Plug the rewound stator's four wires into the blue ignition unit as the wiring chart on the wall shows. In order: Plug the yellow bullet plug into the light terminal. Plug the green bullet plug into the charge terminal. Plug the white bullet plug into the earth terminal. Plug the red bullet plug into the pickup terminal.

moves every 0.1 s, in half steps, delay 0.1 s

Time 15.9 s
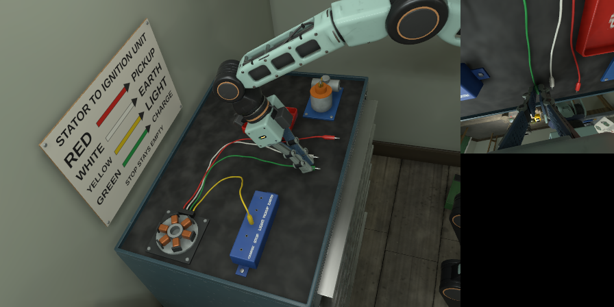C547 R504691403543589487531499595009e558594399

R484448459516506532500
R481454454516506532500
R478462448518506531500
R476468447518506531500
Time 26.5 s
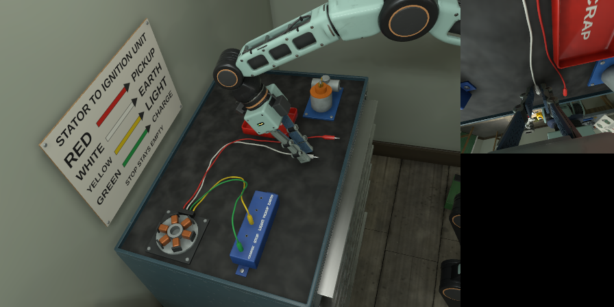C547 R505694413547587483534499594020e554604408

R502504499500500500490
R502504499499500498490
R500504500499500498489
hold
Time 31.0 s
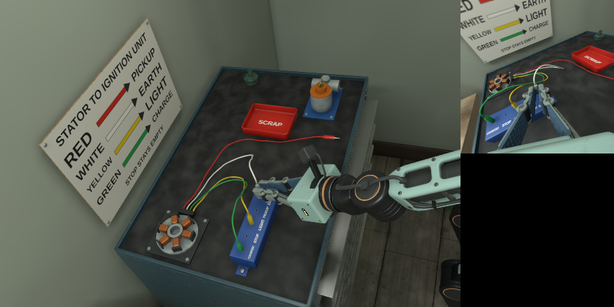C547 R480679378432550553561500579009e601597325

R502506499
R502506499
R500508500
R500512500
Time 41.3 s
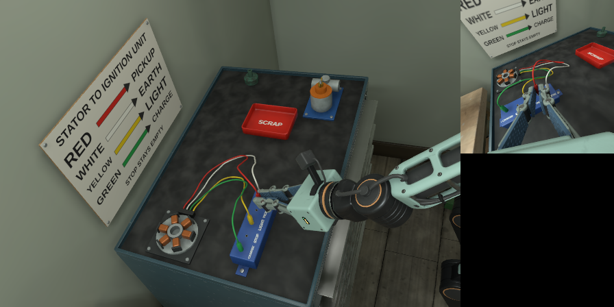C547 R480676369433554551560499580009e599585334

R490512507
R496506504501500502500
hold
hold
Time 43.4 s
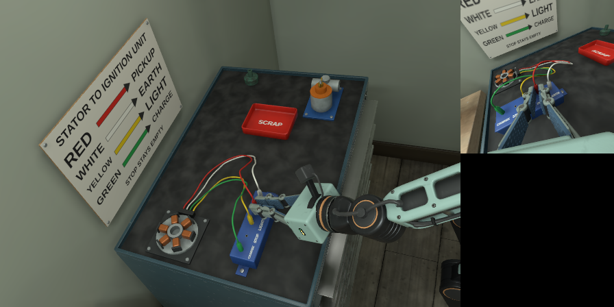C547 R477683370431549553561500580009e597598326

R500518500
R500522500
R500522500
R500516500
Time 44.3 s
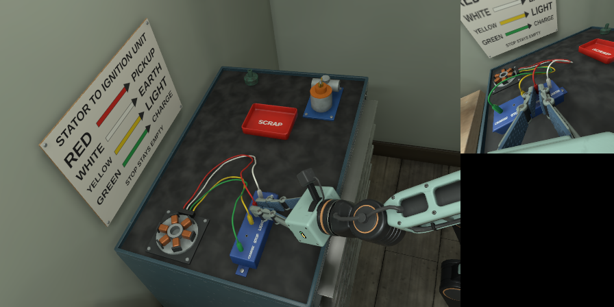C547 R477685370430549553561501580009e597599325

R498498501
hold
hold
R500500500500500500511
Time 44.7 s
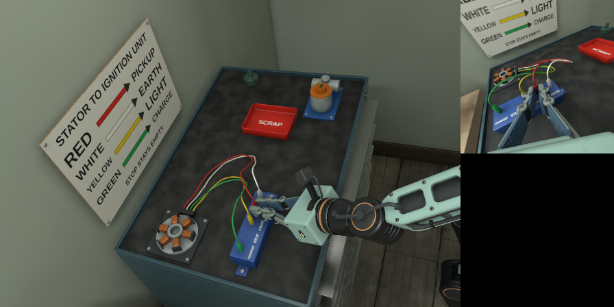C547 R477684370431550552561500580009e597598326

hold
hold
R502500499
R510492493499500498500
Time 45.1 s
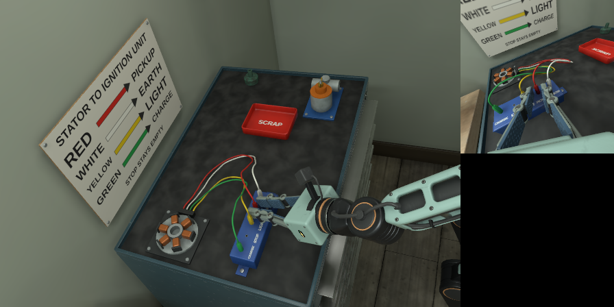C547 R477684370431550552561500579020e597598326

R520480486496500496500
R531460478489500488500
R537442472484500477500
R534434478479500472500
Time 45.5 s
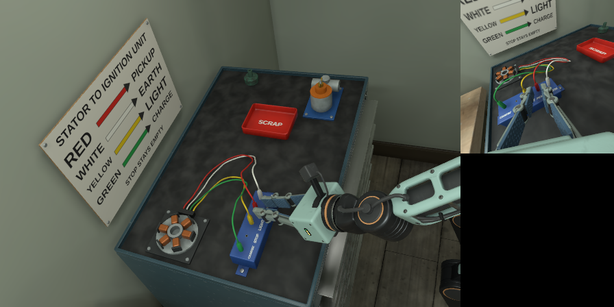C547 R481680367433555550560501580020e599589331

R525436483478500471500
R518444487478500469500
R512444489478500469500
R510450493479500472500
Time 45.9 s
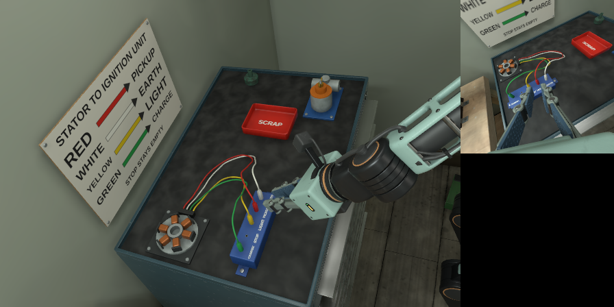C547 R487667363447575540561500580020e598569354

R507458492483500475500
R504472494487500482500
R501482497491500491500
R502494499496500496500
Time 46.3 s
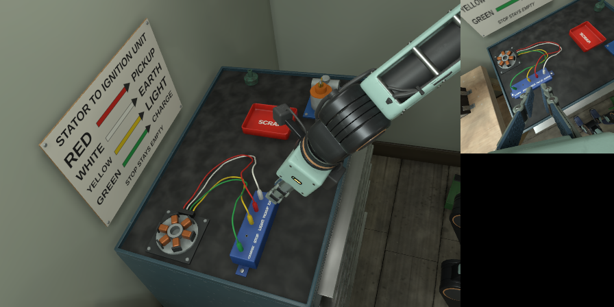C547 R489657361461588529561500580020e595565366

hold
hold
hold
hold
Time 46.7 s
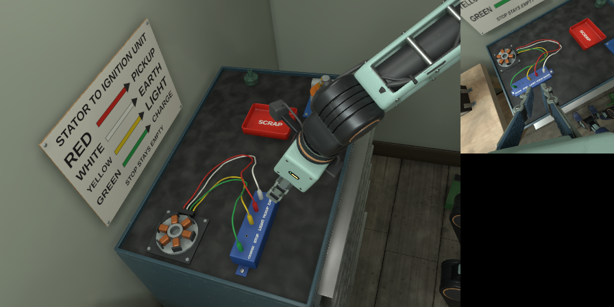C547 R489657361463588528561500580020e594565366

hold
hold
hold
hold
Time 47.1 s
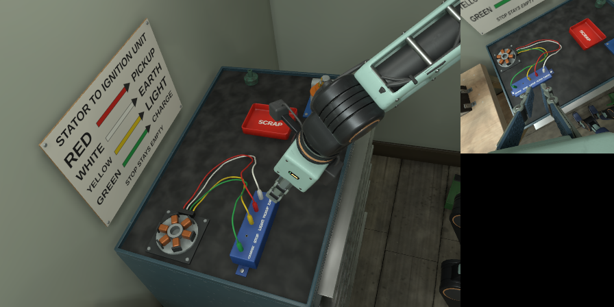C547 R489657361463588528561500580020e594565366

hold
hold
hold
hold
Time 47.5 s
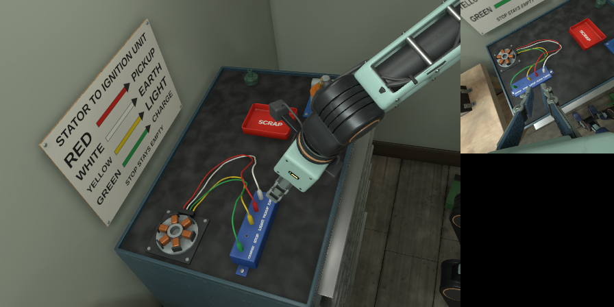C547 R489657361463588528561500580020e594565366

done
